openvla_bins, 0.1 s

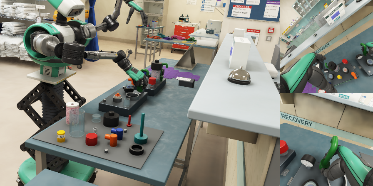R -1 -42 1554, 8 76 64, 91 21 -37, 28, tips 15 26 124, 23 68 125, 7 68 125, -10 43 56, -22 41 51. L -25 -454 1701, -8 94 33, -97 -15 18, 96, tips 15 12 123, 21 -106 124, 4 -106 125, -13 -107 122, -28 -104 102. Base. Camera 575, 8 -94 -33

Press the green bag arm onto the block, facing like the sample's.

127 129 128 128 128 128 33 128 128 128 128 128 128 128 128 128 128 128 128 128 128 128 128 128 128 128 128 128 255 128 128 128 128 128 128 128 128 128 128 128 128 128 128 128 128 128 128
